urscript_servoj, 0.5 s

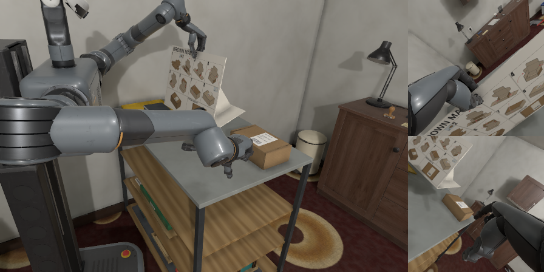R joints 34 111 -38 126 143 -17 -43, 534 -260 1016, 31 29 -90, 66 62 43, 53, tips 17 -1 124, 28 94 125, 6 44 75, -13 40 67. L joints 64 85 -25 122 80 -104 65, 518 282 1220, -2 0 -100, -96 -29 2, 0, tips 17 -37 124, 24 -53 125, 6 -52 125, -13 -57 120. Torso joints 620. Base. Camera 262 -894 1447, 23 86 -46, 97 -23 5
servoj([0.5859, 1.9328, -0.6661, 2.1978, 2.5004, -0.2992, -0.7582]) # right
rq_move(113) # right
set_thumb([0.017, -0.001, 0.124]) # right
set_index([0.028, 0.094, 0.125]) # right
set_middle([0.006, 0.044, 0.075]) # right
set_ring([-0.013, 0.040, 0.067]) # right
servoj([1.1244, 1.4866, -0.4300, 2.1344, 1.4040, -1.8070, 1.1324]) # left
rq_move(255) # left
set_thumb([0.017, -0.037, 0.124]) # left
set_index([0.024, -0.053, 0.125]) # left
set_middle([0.006, -0.052, 0.125]) # left
set_ring([-0.013, -0.057, 0.120]) # left
set_torso([0.620])
set_base([0.000, 0.000, 0.0000])

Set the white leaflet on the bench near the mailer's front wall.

servoj([0.5867, 1.9353, -0.6654, 2.1995, 2.5033, -0.2989, -0.7591]) # right
rq_move(112) # right
servoj([1.3989, 1.4035, -0.7187, 2.2230, 1.4602, -1.8085, 1.3718]) # left
set_thumb([0.018, -0.046, 0.121]) # left
set_index([0.024, -0.049, 0.123]) # left
set_middle([0.006, -0.048, 0.122]) # left
set_ring([-0.014, -0.057, 0.121]) # left
set_base([0.000, 0.000, -0.0001])
